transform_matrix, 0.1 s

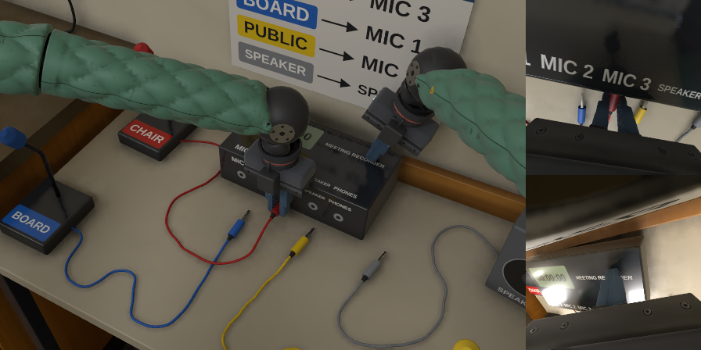R 960 55 99, -1 35 -94, 1 -94 -35, 0. L 808 161 41, -1 0 -100, 1 -100 0, 13. Camera 221 -177 832, 58 37 -72, 53 -85 0
right matrix: 1.000 0.011 -0.006 0.960 0.012 -0.937 0.348 0.055 -0.002 -0.348 -0.937 0.099; gripper: 0.000
left matrix: 1.000 0.008 -0.006 0.808 0.008 -1.000 -0.003 0.161 -0.006 0.002 -1.000 0.041; gripper: 0.013

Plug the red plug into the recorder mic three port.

right matrix: 1.000 0.010 -0.007 0.960 0.012 -0.939 0.345 0.056 -0.003 -0.345 -0.939 0.088
left matrix: 1.000 0.013 0.002 0.822 0.013 -1.000 -0.002 0.162 0.002 0.002 -1.000 0.042; gripper: 0.000
